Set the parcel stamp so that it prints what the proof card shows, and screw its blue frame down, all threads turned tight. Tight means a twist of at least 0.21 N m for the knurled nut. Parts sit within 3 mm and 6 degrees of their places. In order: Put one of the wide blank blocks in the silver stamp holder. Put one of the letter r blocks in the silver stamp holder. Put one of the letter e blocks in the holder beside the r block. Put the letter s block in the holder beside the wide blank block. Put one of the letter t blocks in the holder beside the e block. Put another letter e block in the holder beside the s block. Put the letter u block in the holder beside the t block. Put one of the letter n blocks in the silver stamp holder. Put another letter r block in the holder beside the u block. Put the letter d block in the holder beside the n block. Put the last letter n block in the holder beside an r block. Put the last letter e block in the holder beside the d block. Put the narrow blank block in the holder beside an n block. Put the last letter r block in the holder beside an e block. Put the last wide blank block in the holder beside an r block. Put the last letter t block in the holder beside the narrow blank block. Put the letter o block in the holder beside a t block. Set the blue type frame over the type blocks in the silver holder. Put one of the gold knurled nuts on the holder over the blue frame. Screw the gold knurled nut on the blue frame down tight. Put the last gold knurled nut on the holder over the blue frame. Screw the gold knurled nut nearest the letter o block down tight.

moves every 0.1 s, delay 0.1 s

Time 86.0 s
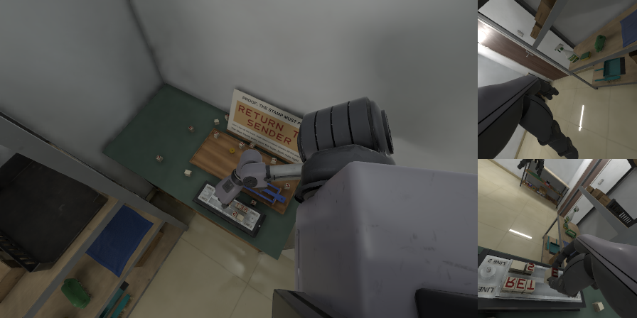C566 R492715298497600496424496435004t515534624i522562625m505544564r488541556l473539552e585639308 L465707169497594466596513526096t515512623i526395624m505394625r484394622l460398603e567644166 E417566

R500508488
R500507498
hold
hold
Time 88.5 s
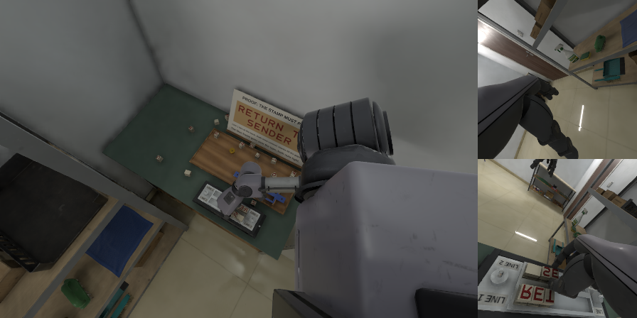C566 R494726292499600495427496432008t514531624i522563625m505545563r488543556l472539551e581644298 L465707169497594466596512526096t515512623i526395624m505394625r484394622l460398603e567644166 E417566

Rt501499500
Ri500499500
R500498500i500499500
R500490500
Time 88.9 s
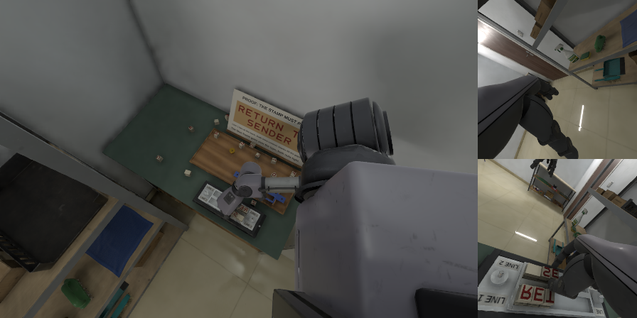C566 R494726292499600495427495432010t515530624i522563625m505545563r488543556l472539551e581644298 L465707169497594466596512526096t515512623i526395624m505394625r484394622l460398603e567644166 E417566

R500481501t500499500i500501500
R500477502t500496500i500504500m500499504r500499503l500499503
R501478501m500500506r500499505l500499505
R501486500t500496500i500503500m500500506r500499505l500499505
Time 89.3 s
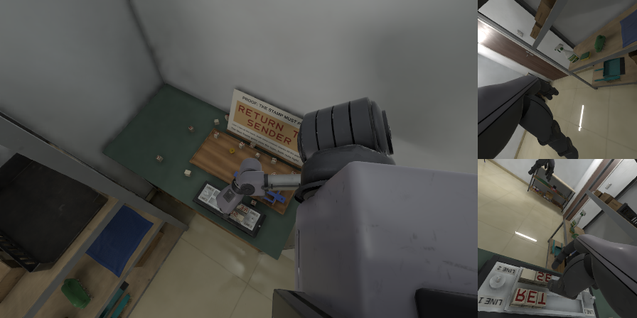C566 R494717292499600495427496432013t515527624i522566625m505544566r488542558l473538554e584641300 L465707169497594466596512526096t515512623i526395624m505394625r484394622l460398603e567644166 E417566

Ri500502500m500500506r500499505l500499505
Rm500499505r500499505
Rm500499504r500499504
Rr500499503l500500501
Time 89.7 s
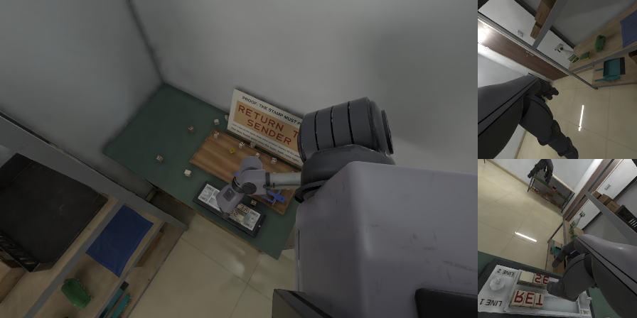C566 R494716292499600495427496432016t515525624i522568625m505543572r489541564l473537558e585641300 L465707169497594466596512526096t515512623i526395624m505394625r484394622l460398603e567644166 E417566

Rm500500501l500500501 B507505500
B519514501
B532523502
B541530503
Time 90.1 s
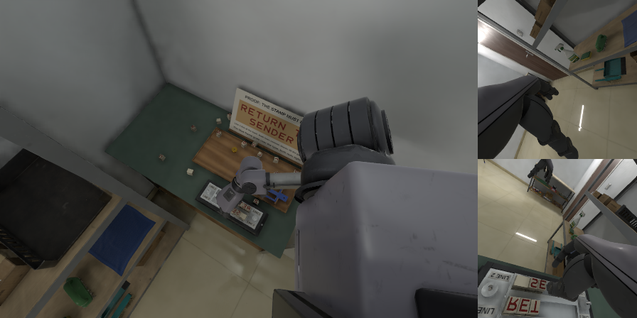C565 R493713292499600495427496432016t515525624i522568625m505543574r489540566l473537559e586638301 L464704170497594466596512526096t515512623i526395624m505394625r484394622l460398603e567641167 E417566

B543532504
B539529503
B531522502
B518513501
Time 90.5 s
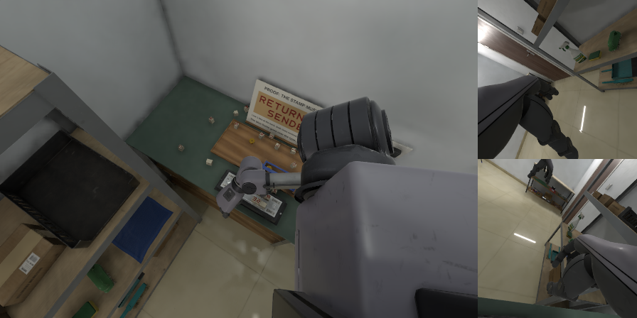C566 R489717291499600495426495433016t515525624i522568625m505543574r489540566l473537559e582642299 L459708169496594466596513525096t515512623i526395624m505394625r484394622l460398603e563646165 E417566

hold
hold
hold
hold
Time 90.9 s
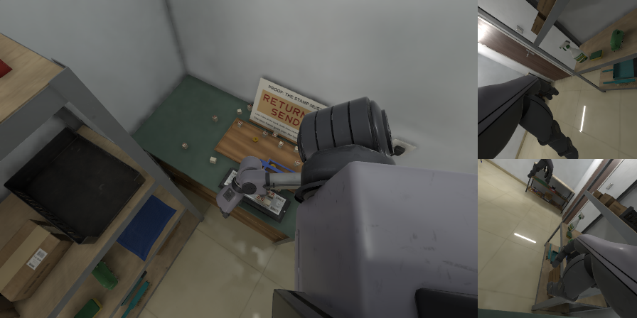C566 R495714290499600495427496432016t515525624i522568625m505543574r489540566l473537559e585639298 L466705168497594466596512526096t515512623i526395624m505394625r484394622l460398603e567642164 E417566

hold
hold
R499492501500501500500t500501500
R497485504500502500500t501503500i500499500
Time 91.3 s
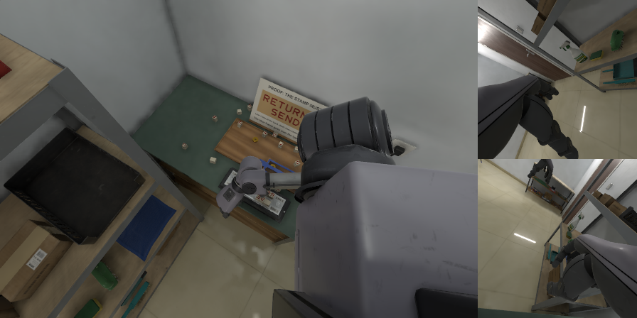C566 R493715293499600495425495434016t515525624i522568625m505543574r489540566l473537559e585641299 L463707171496594466596512525096t515512623i526395624m505394625r484394622l460398603e564645165 E417566

R490488515500508500500t501508499i500494499m500500498r500500499l500500499
R482495527500514500500t500501500i500501500m500500501r500500501l500501500
R473501539500520500500t500498500i500501500m500500501l500500501
R468504546500524500500i500503501r500500501l500500501
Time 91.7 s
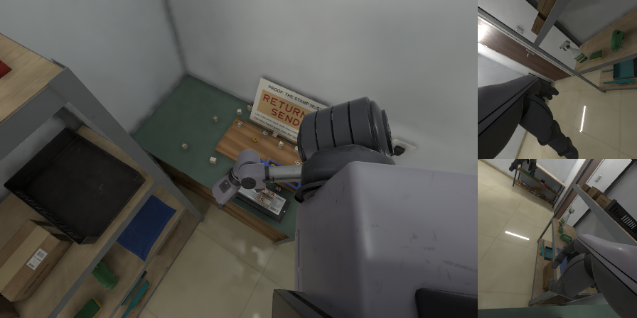C566 R486712304498600495414496449012t515528624i522567625m505543574r489540566l473538559e583640309 L463707171496594466596512525096t515512623i526395624m505394625r484394622l460398603e564645165 E417566

R466505549501526501500
R466506549501526501500
R465506550501527500500
R465505550501527500500
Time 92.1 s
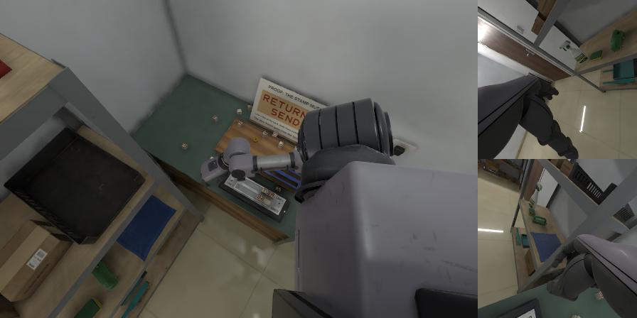C566 R474714322496600496402496481015t515526624i522568626m505543574r489540566l473538560e576642315 L463707171496594466596512525096t515512623i526395624m505394625r484394622l460398603e564645165 E417566

R465505549502527500500
R466506549502527500500
R465506548501526500500
R464507550501527500500
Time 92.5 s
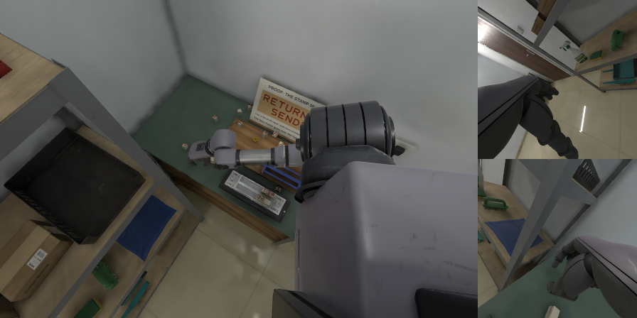C566 R459716344496600498402496520015t515526624i522568626m505543574r489540566l473538560e562647319 L463707171496594466596513525096t515512623i526395624m505394625r484394622l460398603e564645165 E417566

R465506550502527500500
R466507548502527500500
R468509544501525500500
R472512539501521500500
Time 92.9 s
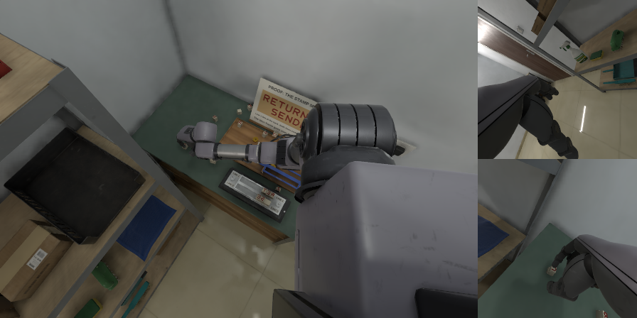C566 R444719366495600500417496556015t515526624i522568626m505543574r489540566l473538560e541650321 L463707171496594466596513525096t515512623i526395624m505394625r484394622l460398603e564645165 E417566

R480521528502515500500
R490527513502508499500
R497525502
R499516500500501500500
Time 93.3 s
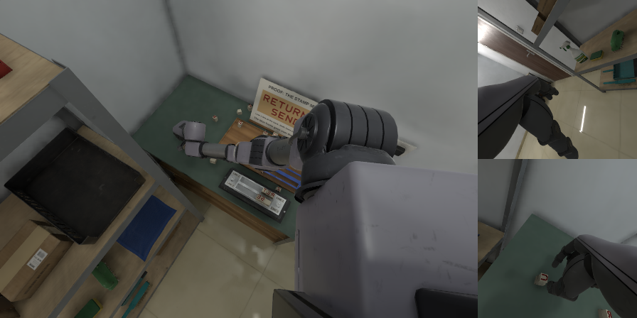C566 R437728376496600502429496571015t515526624i522568626m505543574r489540566l473538560e522648320 L463707171496594466596513525096t515512623i526395624m505394625r484394622l460398603e564645165 E417566

R500508500
hold
hold
hold
hold
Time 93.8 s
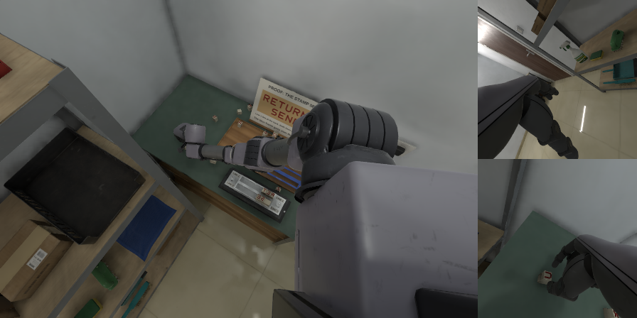C566 R437731376496600502430496571015t515526624i522568626m505543574r489540566l473538560e518648319 L463707171496594466596512525096t515512623i526395624m505394625r484394622l460398603e564645165 E417566

R498508502501499500500
R496515503t500501500i500498500
R495515502500499500500t500505500i500495500
R498513501
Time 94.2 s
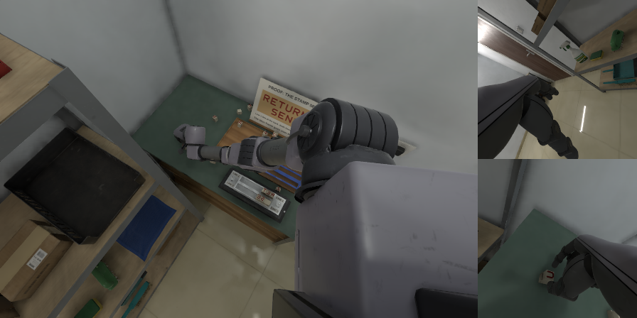C566 R436736377496600503429495570013t515527624i522566626m505543574r489540566l473538560e511646318 L463707171496594466596513525096t515512623i526395624m505394625r484394622l460398603e564645165 E417566

R500507500i500495500
Rt500504500i500495500
R500500499i500495500
Rt500501500
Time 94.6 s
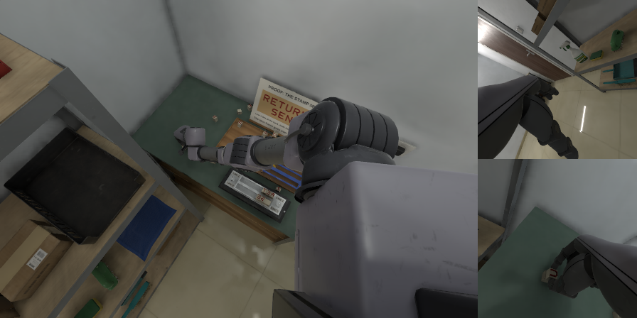C566 R436738377496600503429495570007t515531624i522561626m505543574r489540566l473538560e508645318 L463707171496594466596512525096t515512623i526395624m505394625r484394622l460398603e564645165 E417566

Rt501504499i500494498m500500499r500500499l500500499
Rt501510497i499490496m500500497r500500497l500500497
R500499500t502515495i499487494
R500492501m500500497r500500497
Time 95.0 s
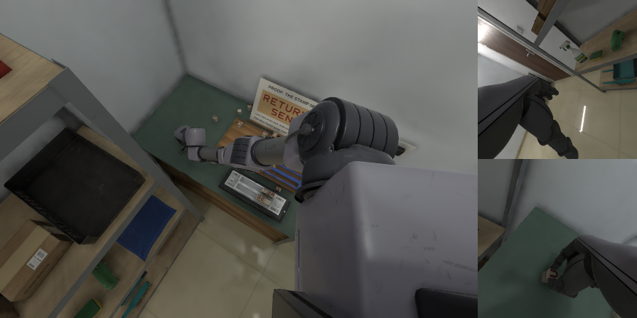C566 R436738377496600503429495570005t515532624i522559625m505543573r489540565l473538558e508645318 L463707171496594466596512525096t515512623i526395624m505394625r484394622l460398603e564645165 E417566

R501483501500499500500t502514496i499486495m500500497r500500497l500500498
R507473497500494500500m500500497l500500498
R512467493500489500500m500500497r500500497l500500498
R520472487500480500500t503514496m500500497r500500497l500500498
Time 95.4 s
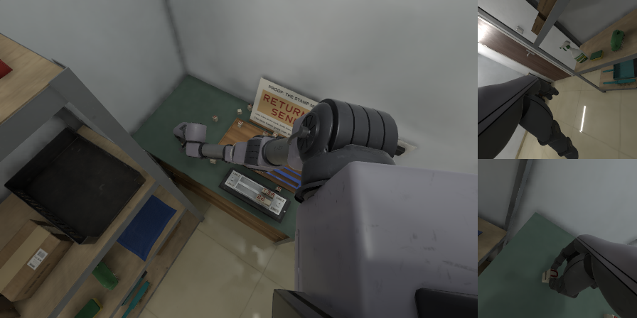C566 R438725372496600502422495563004t514532624i521559625m505543569r489540561l473538555e524646318 L466705167497594466596512526096t515512623i526395624m505394625r484394622l460398603e568642164 E417566

R526480482500472500500
R531489479499467500500t504514496m500500497r500501497l500501498
R531494479499466500500
R531496479499466500500m500500497r500501498l500501498
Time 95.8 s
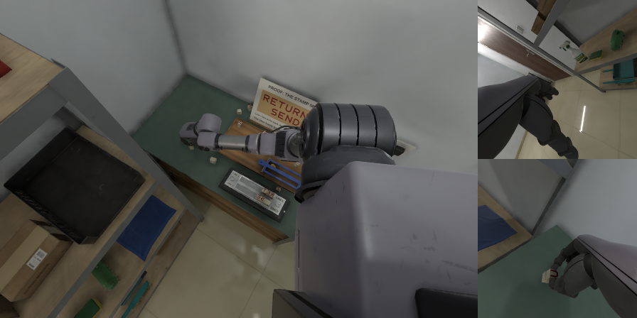C566 R450721367495600501403495524004t514532624i522559625m505543565r488541557l473538553e545645329 L463707171497594466596512525096t515512623i526395624m505394625r484394622l460398603e564645165 E417566

R532497478499465500500
R532497479499466500500m500501498r500501499l500501498
R531496480499466500500
R531497480499466500500
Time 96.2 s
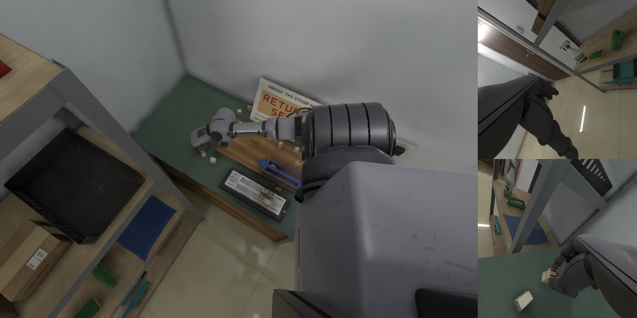C566 R463720358496600499402496479004t514532624i522559625m505544563r488542556l472539551e554639337 L463707171497594466596512525096t515512623i526395624m505394625r484394622l460398603e564645165 E417566

R531497480499467500500
R531497480499466500500
R531497480499466500500
R531497480499466499500
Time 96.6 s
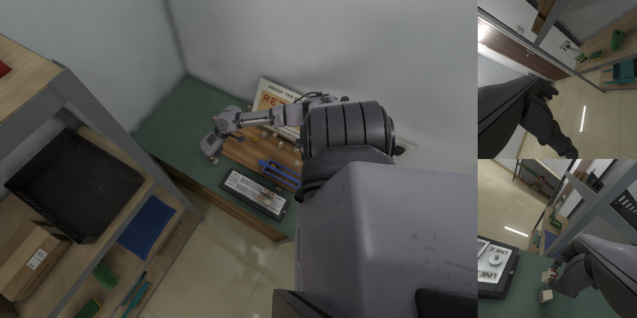C566 R478719347497600496429495429005t514532624i522559625m505544563r488542556l472539551e560630346 L463707171497594466596512525096t515512623i526395624m505394625r484394622l460398603e564645165 E417566

R532498480500466499500
R532498480500466499500
R532498480500466499500
R531498480500467499500
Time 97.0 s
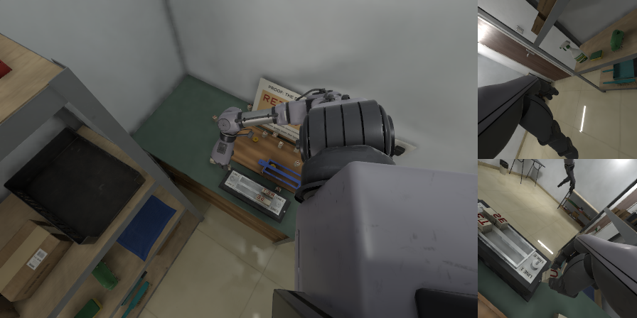C566 R490717339499600496466496406005t514532624i522559625m505544563r488542556l472539551e562629346 L463707171497594466596512525096t515512623i526395624m505394625r484394622l460398603e564645165 E417566

R532498479500466499500
R531498480500467499500
R531498480500466499500
R531498479500466499500
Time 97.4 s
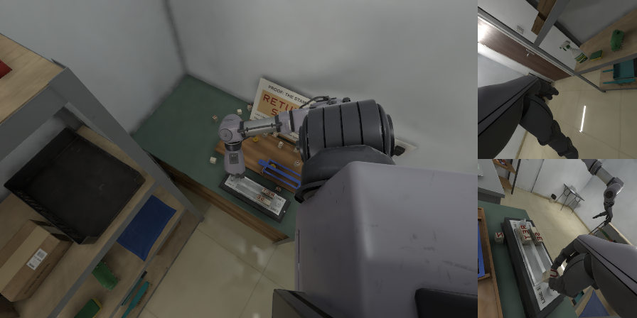C566 R506716328502600496523496403005t514532624i522559625m505544563r488542556l472539551e566633339 L463707171496594466596512525096t515512623i526395624m505394625r484394622l460398603e564645165 E417566

R531498479500467499500
R527499482500471499500
R522501486501476499500
R513505491501485500500
